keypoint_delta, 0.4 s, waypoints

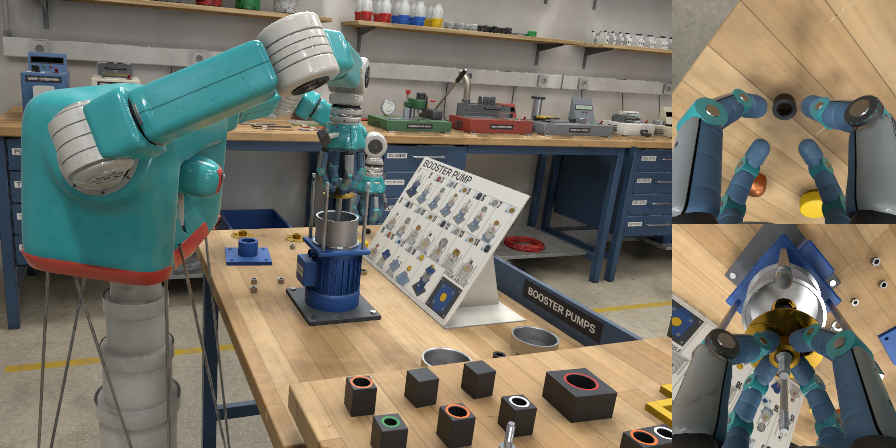R 25 248 1144, 0 100 0, -34 0 94, 15, tips 0 -14 122, 14 0 122, 0 15 122, -14 0 122. L 126 450 1690, 0 100 0, 94 0 34, 38, tips 0 26 123, 25 0 123, 0 -25 123, -26 0 123. Base. Camera 498, 2 27 96, 100 -7 0

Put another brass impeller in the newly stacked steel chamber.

R500551500495500513505500486t500513492i482500490m500482491r517499491 L500500500504501501495501498t500500500i500500500m500499500r500500500 B500500500
